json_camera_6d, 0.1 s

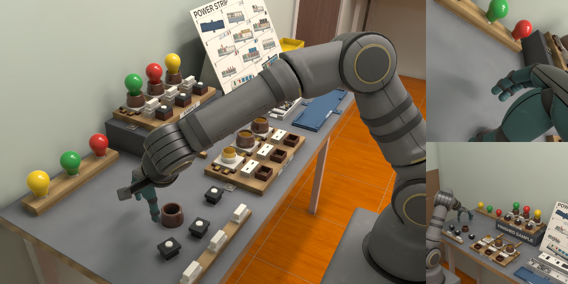R -125 121 778, 0 84 54, -47 -48 74, 59, tips 13 3 104, 20 75 106, 6 75 105. Base. Camera 578, 0 -84 -54
{"arm": {"position": [-0.125, 0.121, 0.778], "rotation": [-0.881, 0.256, -0.399, -0.474, -0.478, 0.740], "gripper": 0.059, "thumb": [0.013, 0.003, 0.104], "index": [0.020, 0.075, 0.106], "middle": [0.006, 0.075, 0.105]}, "base": [0.000, 0.000, 0.000]}

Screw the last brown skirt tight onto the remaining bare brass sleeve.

{"arm": {"position": [-0.127, 0.122, 0.778], "rotation": [-0.881, 0.255, -0.399, -0.473, -0.478, 0.740], "gripper": 0.059, "thumb": [0.013, 0.003, 0.104], "index": [0.020, 0.075, 0.106], "middle": [0.006, 0.075, 0.105]}, "base": [-0.003, -0.004, 0.000]}
